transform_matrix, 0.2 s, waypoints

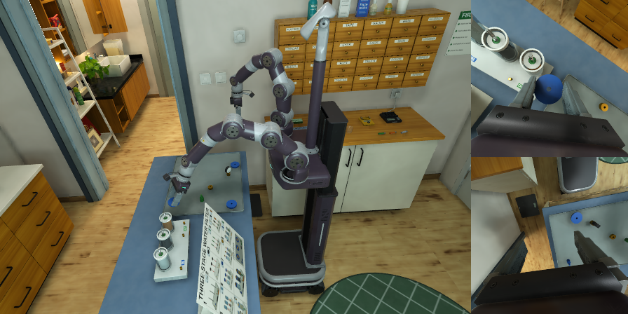R 300 -369 301, 0 0 -100, 0 100 0, 94. L 646 208 166, 48 22 -85, 42 -91 0, 53. Base. Camera 308 1186 1111, 2 -81 -59, -100 2 -6
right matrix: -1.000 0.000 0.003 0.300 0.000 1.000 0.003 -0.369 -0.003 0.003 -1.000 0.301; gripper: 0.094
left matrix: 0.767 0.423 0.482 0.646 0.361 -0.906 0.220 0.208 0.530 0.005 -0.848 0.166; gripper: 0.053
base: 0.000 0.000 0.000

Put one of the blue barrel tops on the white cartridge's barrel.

right matrix: -1.000 0.000 0.003 0.300 0.000 1.000 0.001 -0.369 -0.003 0.001 -1.000 0.301
left matrix: 0.748 0.477 0.461 0.650 0.404 -0.879 0.254 0.257 0.526 -0.004 -0.850 0.187; gripper: 0.047
